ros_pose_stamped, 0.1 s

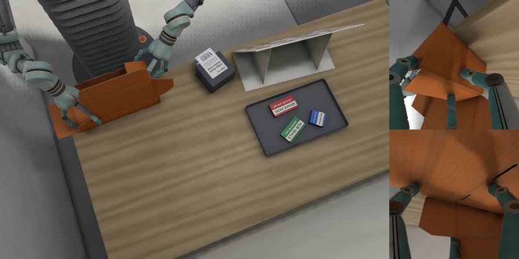R 534 -145 838, 48 30 -82, -11 95 28, 133, tips 0 -75 147, 64 38 147, -64 38 147. L 474 125 880, 33 -64 -69, 30 76 -57, 82, tips 0 23 147, 64 -40 145, -39 -30 147. Base. Camera 1011 73 1956, -24 12 -96, 37 93 2
right_pose: {position: {x: 0.5340, y: -0.1453, z: 0.8383}, orientation: {x: -0.015, y: 0.955, z: 0.152, w: 0.256}}
right_gripper: {position: 0.1329}
right_thumb: {thumb_x: 0.0000, thumb_y: -0.0748, thumb_z: 0.1465}
right_index: {index_x: 0.0636, index_y: 0.0375, index_z: 0.1467}
right_middle: {middle_x: -0.0641, middle_y: 0.0383, middle_z: 0.1467}
left_pose: {position: {x: 0.4737, y: 0.1252, z: 0.8796}, orientation: {x: 0.085, y: 0.915, z: -0.332, w: 0.212}}
left_gripper: {position: 0.0824}
left_thumb: {thumb_x: 0.0000, thumb_y: 0.0227, thumb_z: 0.1468}
left_index: {index_x: 0.0638, index_y: -0.0400, index_z: 0.1447}
left_middle: {middle_x: -0.0394, middle_y: -0.0301, middle_z: 0.1475}
base: {forward: 0.0000, left: 0.0000, turn_left: 0.000}

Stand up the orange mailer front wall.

right_pose: {position: {x: 0.5327, y: -0.1428, z: 0.8194}, orientation: {x: -0.014, y: 0.950, z: 0.160, w: 0.267}}
right_gripper: {position: 0.1381}
right_thumb: {thumb_x: 0.0000, thumb_y: -0.0785, thumb_z: 0.1459}
right_index: {index_x: 0.0705, index_y: 0.0320, index_z: 0.1466}
right_middle: {middle_x: -0.0632, middle_y: 0.0414, middle_z: 0.1462}
left_pose: {position: {x: 0.4778, y: 0.1220, z: 0.8734}, orientation: {x: 0.106, y: 0.954, z: -0.235, w: 0.152}}
left_gripper: {position: 0.0673}
left_thumb: {thumb_x: 0.0000, thumb_y: 0.0226, thumb_z: 0.1468}
left_index: {index_x: 0.0582, index_y: -0.0376, index_z: 0.1462}
left_middle: {middle_x: -0.0386, middle_y: -0.0306, middle_z: 0.1479}
base: {forward: 0.0000, left: 0.0001, turn_left: 0.000}
